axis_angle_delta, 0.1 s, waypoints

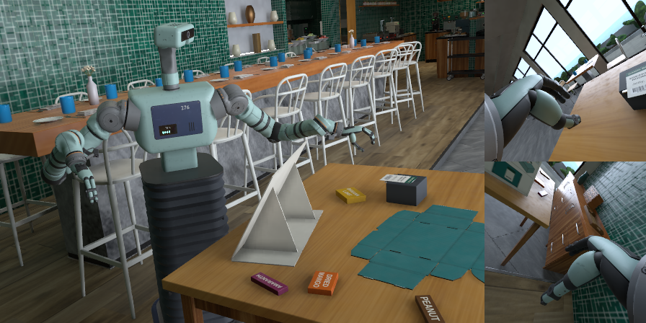R 361 -332 184, 9 1 -100, 96 26 9, 81, tips 13 -10 103, 18 89 104, 3 90 105. L 259 715 168, 26 48 -84, -22 -81 -54, 35, tips 13 -15 104, 18 -63 105, 4 -63 105. Base. Camera 1880 -216 642, -93 24 -26, 27 96 -10

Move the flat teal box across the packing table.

right position: 0.1 -0.4 -0.2; rotation: 0.71 0.29 0.64 0.3; thumb: 0.0 0.0 0.0; index: 0.0 0.0 0.0; middle: 0.0 0.0 0.0
left position: 0.1 -0.4 0.3; rotation: -0.01 0.82 -0.57 0.3; gripper: 3.6; thumb: 0.0 0.0 0.0; index: 0.0 0.1 0.0; middle: 0.0 -0.1 0.0
base: -0.1 0.2 -0.3
